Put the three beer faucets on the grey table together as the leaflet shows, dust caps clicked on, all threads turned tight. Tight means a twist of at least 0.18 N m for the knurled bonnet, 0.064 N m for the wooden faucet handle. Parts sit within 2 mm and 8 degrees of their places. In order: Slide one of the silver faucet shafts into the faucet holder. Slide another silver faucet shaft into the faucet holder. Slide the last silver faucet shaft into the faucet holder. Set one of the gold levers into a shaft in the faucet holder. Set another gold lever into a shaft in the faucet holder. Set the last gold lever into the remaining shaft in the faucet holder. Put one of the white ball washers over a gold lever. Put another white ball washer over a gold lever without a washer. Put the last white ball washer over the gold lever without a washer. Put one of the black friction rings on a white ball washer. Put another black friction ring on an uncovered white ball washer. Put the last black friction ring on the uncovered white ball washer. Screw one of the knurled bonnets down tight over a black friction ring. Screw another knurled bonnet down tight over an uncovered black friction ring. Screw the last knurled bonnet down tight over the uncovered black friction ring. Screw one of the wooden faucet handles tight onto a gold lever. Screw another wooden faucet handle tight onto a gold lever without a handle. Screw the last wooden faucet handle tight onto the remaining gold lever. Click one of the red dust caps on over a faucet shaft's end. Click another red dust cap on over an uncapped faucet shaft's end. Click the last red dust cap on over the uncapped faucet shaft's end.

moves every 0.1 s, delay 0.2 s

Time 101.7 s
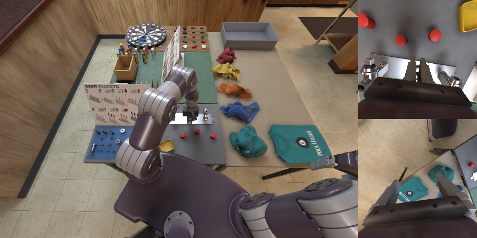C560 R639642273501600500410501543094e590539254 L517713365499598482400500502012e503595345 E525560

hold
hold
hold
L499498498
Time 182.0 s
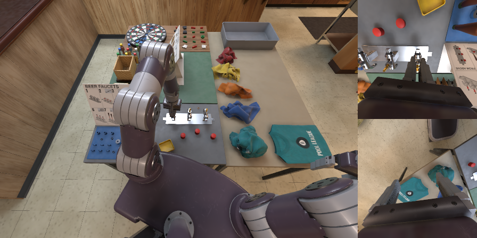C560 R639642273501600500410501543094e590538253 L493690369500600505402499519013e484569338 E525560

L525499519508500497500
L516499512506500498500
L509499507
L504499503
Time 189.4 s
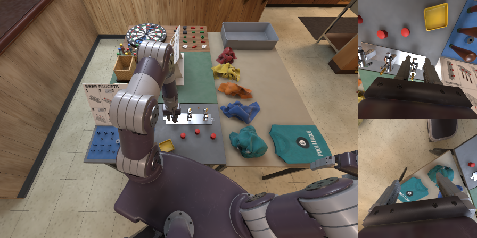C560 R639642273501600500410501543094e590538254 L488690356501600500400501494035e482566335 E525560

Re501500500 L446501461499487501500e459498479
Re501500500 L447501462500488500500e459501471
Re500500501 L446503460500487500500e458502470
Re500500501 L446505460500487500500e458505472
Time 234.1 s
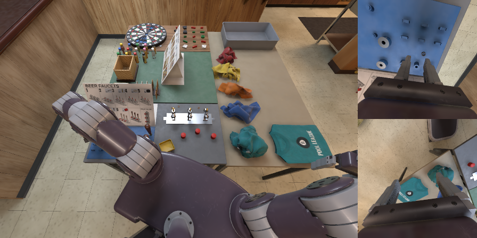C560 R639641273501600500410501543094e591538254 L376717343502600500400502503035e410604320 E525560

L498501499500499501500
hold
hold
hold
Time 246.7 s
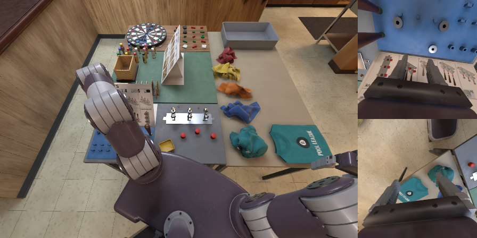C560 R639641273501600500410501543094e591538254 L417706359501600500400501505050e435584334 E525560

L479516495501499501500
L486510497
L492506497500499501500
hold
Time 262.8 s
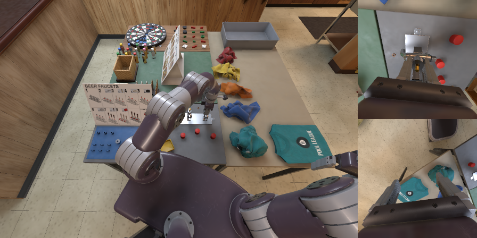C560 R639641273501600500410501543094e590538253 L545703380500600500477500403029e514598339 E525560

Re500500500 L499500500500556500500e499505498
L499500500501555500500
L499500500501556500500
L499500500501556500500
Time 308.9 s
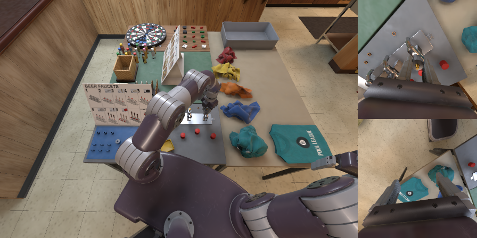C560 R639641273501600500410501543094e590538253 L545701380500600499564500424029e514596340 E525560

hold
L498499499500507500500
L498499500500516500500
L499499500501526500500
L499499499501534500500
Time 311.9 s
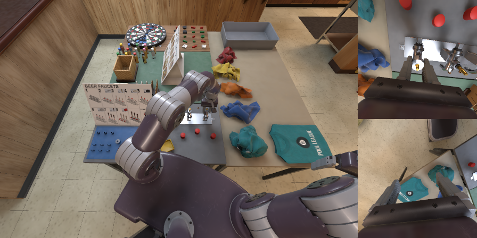C560 R639641273501600500410501543094e590538253 L545702380500600500400500507029e514597339 E525560

hold
hold
L499499499500523500505
L499499499500546500500
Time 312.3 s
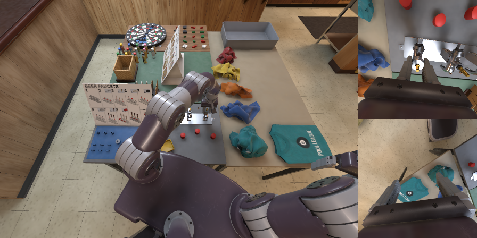C560 R639641273501600500410501543094e590538253 L545703380500600501400500507029e515598339 E525560

L499499499500553500500
L498499499500553501500
L498499499501553501500
L498499499501553501500
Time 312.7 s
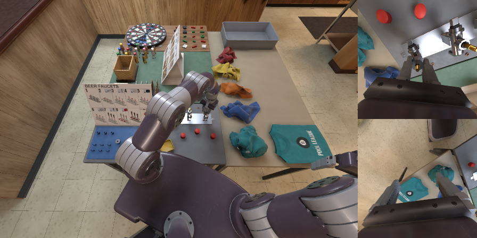C560 R639641273501600500410501543094e590538253 L545703380500600500425500566029e514598339 E525560

L499499499501554501500
L499499499501554501500
L499499499501553501500
L499499499501553501500
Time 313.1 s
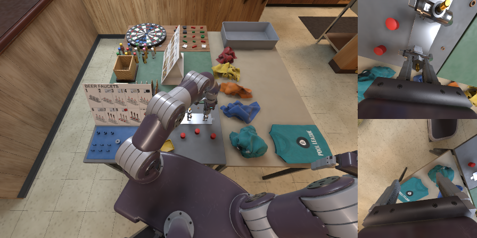C560 R639641273501600500410501543094e590538253 L545703380501600500497500600029e514598339 E525560

L499499499501553501500
L499499499501553500500
L499499499501553500500
L499499499501554500500
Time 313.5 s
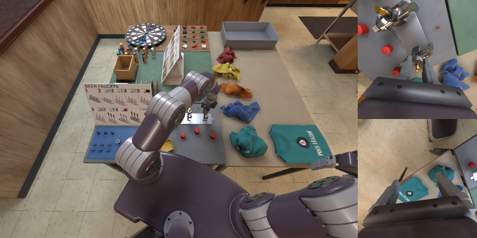C560 R639641273501600500410501543094e590538253 L545703380500600500570500571029e514598339 E525560

L499499499501553500500
L499499499501551500500
L499499499501544500500
L499499499500533500510
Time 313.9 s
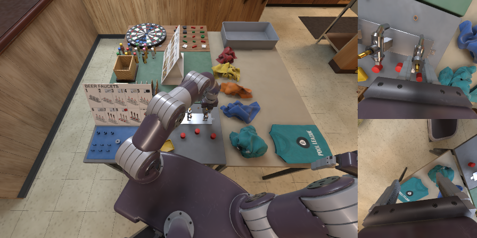C560 R639641273501600500410501543094e590538253 L545703380500600500600500498029e515598339 E525560

L499499499500518500509
L499499499500502500500
L498499499500477500500
L498499500500455499500
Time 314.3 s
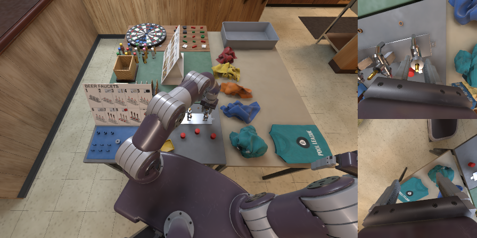C560 R639641273501600500410501543094e590538253 L545703380500600500591500459038e515598339 E525560

L499499500500445499500
L499499500500444499500
L499499499500445499500
L498499499500445500500
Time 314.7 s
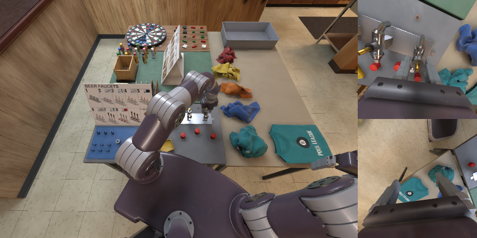C560 R639641273501600500410501543094e590538253 L545703380500600500597500525038e514598339 E525560

L499499500499444500500
L499499500499443499500
L498500499500444499500
L498499499500444499500
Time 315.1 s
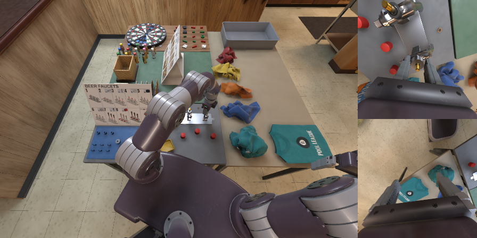C560 R639641273501600500410501543094e590538253 L545703380500600500546500589038e515598339 E525560

L499499499500444499500
L499499500499444499500
L499499500499445499500
L499499500500445500500
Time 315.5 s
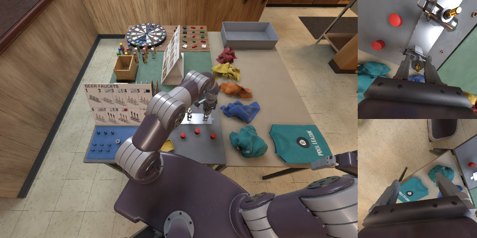C560 R639641273501600500410501543094e590538253 L545703380500600500453500588038e514598340 E525560

L499499499500444500500
L498499499499444499500
L498499499499444499500
L498499499500444499500
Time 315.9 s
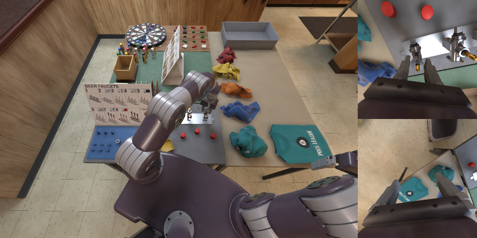C560 R639641273501600500410501543094e590538253 L545703380500600500406500533038e515598339 E525560

L499499499500444499500
L499499499500445499500
L499500500500445499500
L499499500500444499500
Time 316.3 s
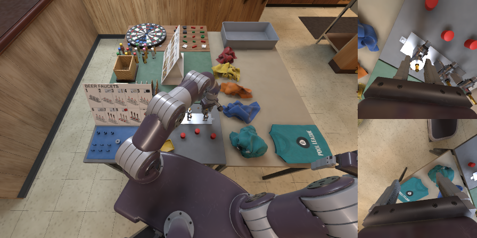C560 R639641273501600500410501543094e590538253 L545703380500600500413500450038e515597339 E525560

L499499499500444499500
L499499499500444499500
L498499499500445499500
L498499500500446499500
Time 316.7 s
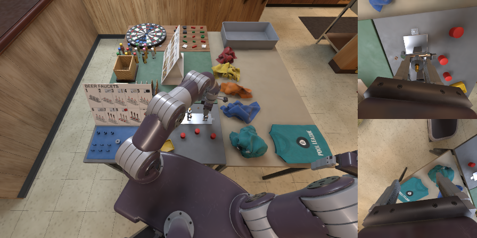C560 R639641273501600500410501543094e590538253 L545703380500600500481500402038e515597339 E525560

L499499500500455499500
L499499499499467500486
L499499499500482500500
L499499500500493500500
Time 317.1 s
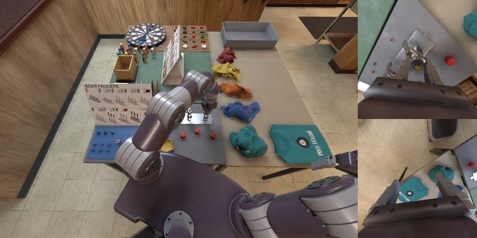C560 R639641273501600500410501543094e590538253 L545703380500600500551500414038e515597339 E525560

hold
hold
hold
hold
L499499499500524500500
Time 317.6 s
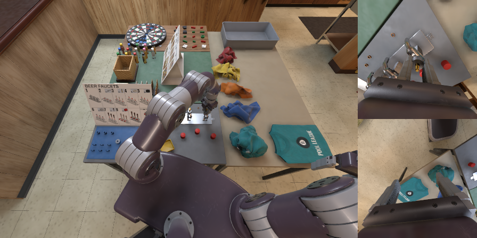C560 R639641273501600500410501543094e590538253 L545703380500600500561500421029e515598340 E525560

L499500499501548500500
L499500499501555500500
L499500499501556501500
L499500499501556501500
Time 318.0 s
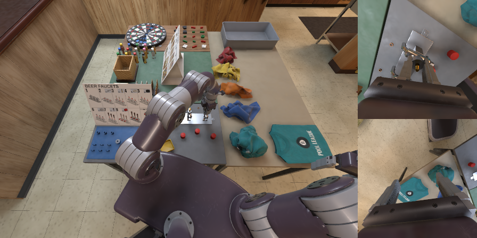C560 R639641273501600500410501543094e590538253 L545703380500600500519500402029e515597339 E525560

L499500499501556500500
L499500499500555500500
L499500499500556501500
L499500499501557501500
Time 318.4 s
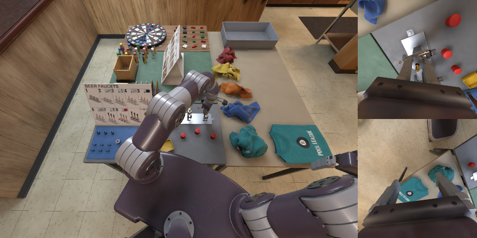C560 R639641273501600500410501543094e590538253 L545703380500600500439500421029e515597339 E525560

L499500499501555500500
L499500498500555501500
L499500498500556501500
L499499498500557501500
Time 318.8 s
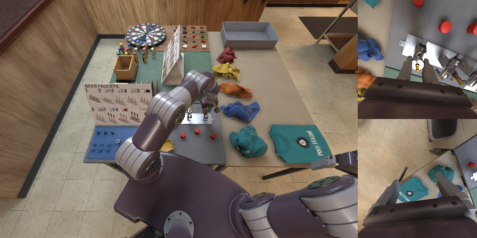C560 R639641273501600500410501543094e590538253 L545704380500600500400500494029e515597340 E525560

L498499499501557501500
Re500500501 L498499499501555501500e499504498
L498499499501556501500
L498499499501556501500
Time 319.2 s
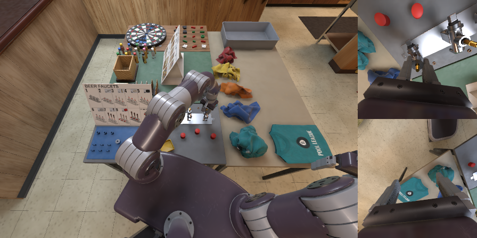C560 R639641273501600500410501543094e590538253 L545704380501600500431500572029e515597339 E525560

L498500499501555501500
L498500499501556501500
L498500499501557501500
L498500499501556501500
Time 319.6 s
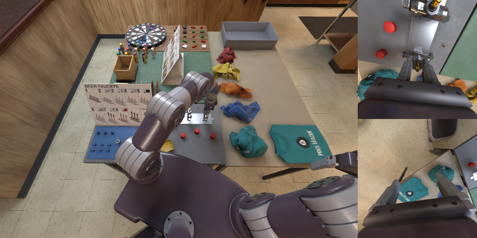C560 R639641273501600500410501543094e590538253 L545704380501600500508500600029e514598339 E525560

L498499499501555500500
L498499499501556500500
L498500499501556500500
L498500499501556500500
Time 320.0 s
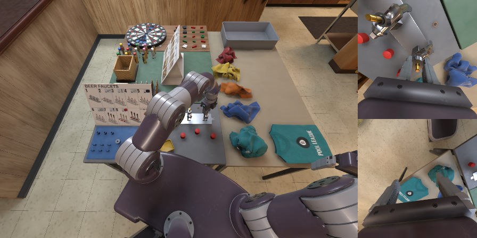C560 R639641273501600500410501543094e590538253 L545704380500600499581500559029e514598339 E525560

L498500499501555500500
L499500499501545500500
L499499499501533500510
L499499499500519500509
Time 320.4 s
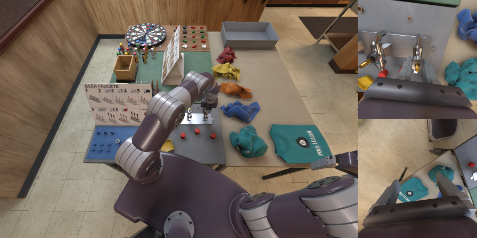C560 R639641273501600500410501543094e590538253 L545704380500600500598500481029e514598339 E525560

L499499500500502500500
L499499500500477500500
L499499500500455500500
L498499500500446499500
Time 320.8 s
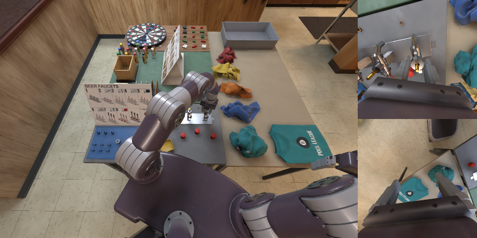C560 R639641273501600500410501543094e590538253 L545704380500600500594500465038e514598339 E525560

L498499500500444499500
L499499499500445500500
L499499499500444500500
L499499499500444499500
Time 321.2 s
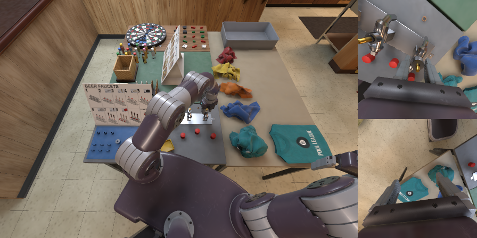C560 R639641273501600500410501543094e590538253 L545704380500600500590500544038e514598339 E525560

L499499500500445499500
L498499500499445499500
L498499499499444499500
L499499499500444499500
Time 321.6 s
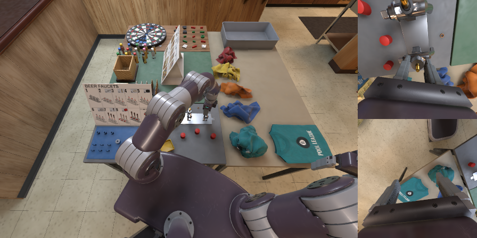C560 R639641273501600500410501543094e590538253 L545704380500600501525499597038e515598339 E525560

L499499499500444499500
L499499499499444499500
L499499500499445499500
L499500500500445500500
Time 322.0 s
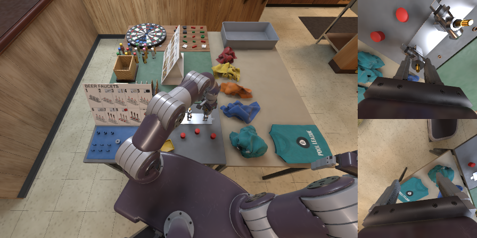C560 R639641273501600500410501543094e590538253 L545704380500600501443500582038e514598339 E525560

L498500499500444500500
L498499499500445499500
L499499500500445499500
L499499500499444499500
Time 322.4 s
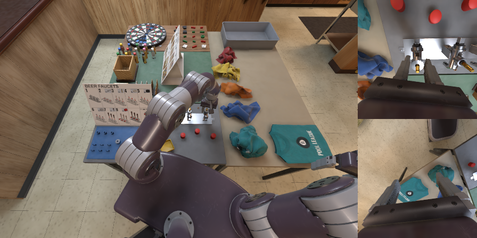C560 R639641273501600500410501543094e590538253 L545704380500600501401499512038e515598339 E525560

L499499499500444499500
L498499499500445499500
L498499499500445499500
L499499499500444499500
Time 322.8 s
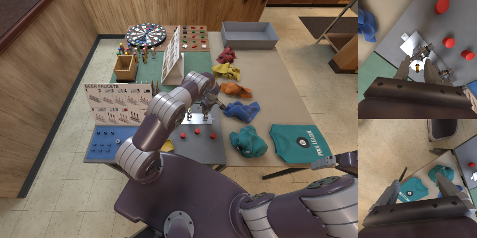C560 R639641273501600500410501543094e590538253 L545704380500600500426500433038e515598339 E525560

L499499499500444499500
L499499500500445499500
L499499500500445499500
L499499500500454499500
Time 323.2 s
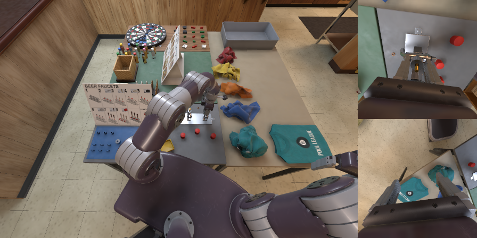C560 R639641273501600500410501543094e590538253 L545704380500600500501500400038e515598339 E525560

L498499499500467500486
L498499499500482500500
L499499499500494500500
hold
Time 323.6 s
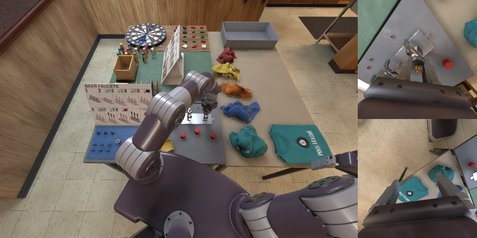C560 R639641273501600500410501543094e590538253 L545704380500600500559500419029e515598339 E525560

hold
L499499499500524500500
L499499499500548500500
L499499499500556500500
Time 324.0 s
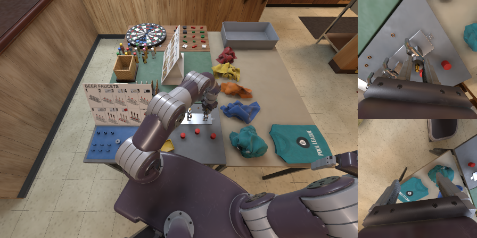C560 R639641273501600500410501543094e590538253 L545704380500600500557500418029e515598339 E525560

L499499499501555501500
L499499499501556501500
L499499499500555500500
L499499499500556500500
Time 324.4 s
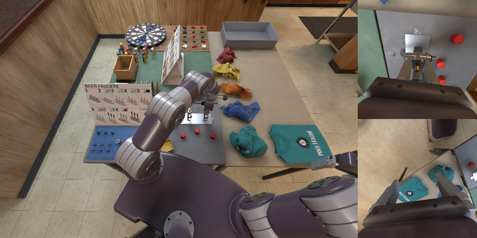C560 R639641273501600500410501543094e590538253 L545704380500600500477500403029e515598339 E525560

L499499499501555501500
L499499499501556501500
L499499499500556500500
L499499499500556501500
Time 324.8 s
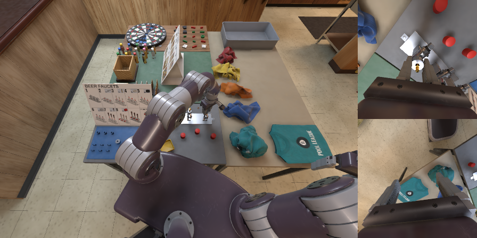C560 R639641273501600500410501543094e590538253 L545704380500600501411500454029e515598339 E525560

L499499499500556501500
L499499499500556501500
L498499499501556501500
L498499499501556501500
